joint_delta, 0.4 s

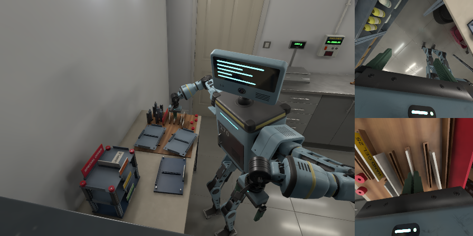R joints 108 111 -120 99 -96 66 -68, 197 -650 45, 0 0 -100, 84 -54 0, 3. L joints 25 109 3 131 114 -88 40, 286 392 317, 0 0 -100, 0 -100 0, 110. Torso joints 495. Base. Camera 694 672 1032, -30 -76 -58, -93 37 0

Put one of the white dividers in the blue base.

R508504501502497510499497 L498500500500500501500500
